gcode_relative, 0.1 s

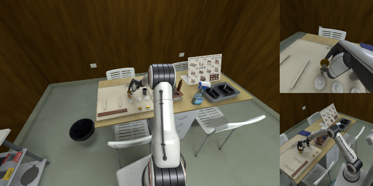R 771 -105 70, 10 49 -86, 98 -21 -1, 24, tips 21 35 177, 22 98 178, 9 62 105, -14 57 93, -30 55 84. Base. Head -24 43. Camera 18 122 794, 66 -29 -69, -40 -91 0

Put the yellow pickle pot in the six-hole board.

G91 G1 X0.0 Y0.0 Z0.0 A0.0 B0.0 C0.0 S7.2
M100 (thumb) 0.1 2.2 -1.5
M100 (index) 0.1 -1.8 -1.6
